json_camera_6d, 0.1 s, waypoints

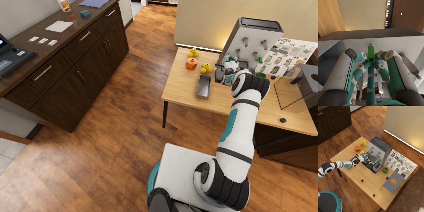R 579 -376 953, 39 -79 48, 77 -1 -64, 13, tips 0 -22 145, 20 -4 145, 5 6 146, -8 12 145, -7 -3 146. Base. Head 16 58. Camera 816, 0 -53 -85
{"arm": {"position": [0.579, -0.376, 0.953], "rotation": [-0.508, -0.615, -0.603, 0.769, -0.010, -0.639], "gripper": 0.013, "thumb": [0.000, -0.022, 0.145], "index": [0.020, -0.004, 0.145], "middle": [0.005, 0.006, 0.146], "ring": [-0.008, 0.012, 0.145], "little": [-0.007, -0.003, 0.146]}, "base": [0.000, 0.000, 0.000], "head": [0.280, 1.013]}

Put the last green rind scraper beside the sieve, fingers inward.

{"arm": {"position": [0.580, -0.382, 0.957], "rotation": [-0.508, -0.616, -0.602, 0.769, -0.010, -0.639], "gripper": 0.000, "thumb": [0.000, -0.013, 0.140], "index": [0.011, -0.012, 0.141], "middle": [-0.010, -0.002, 0.137], "ring": [-0.003, 0.005, 0.141], "little": [0.006, 0.010, 0.135]}, "base": [0.000, 0.000, 0.000], "head": [0.280, 1.013]}
